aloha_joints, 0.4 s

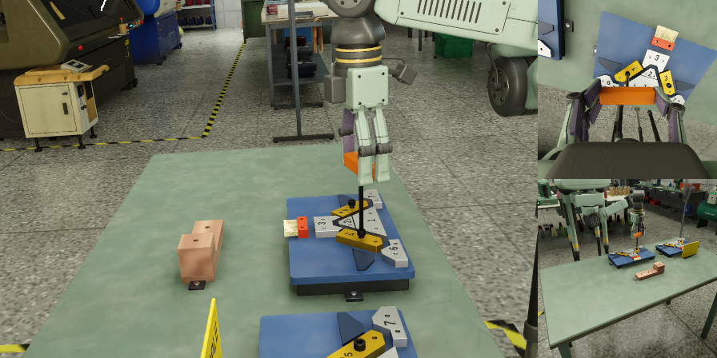R joints -97 105 69 117 -113 -101 -43, 548 223 165, 0 0 -100, 30 -95 0, 79. Torso joints 603. Base. Camera 632 1030 446, 6 -94 -34, -100 -4 -7
[-1.686, 1.833, 1.200, 2.048, -1.977, -1.768, -0.753, 0.66, 0.603, 0.000, 0.000, 0.000]

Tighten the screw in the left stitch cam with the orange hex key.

[-1.688, 1.833, 1.200, 2.049, -1.976, -1.764, 0.130, 0.57, 0.602, 0.000, 0.000, 0.000]
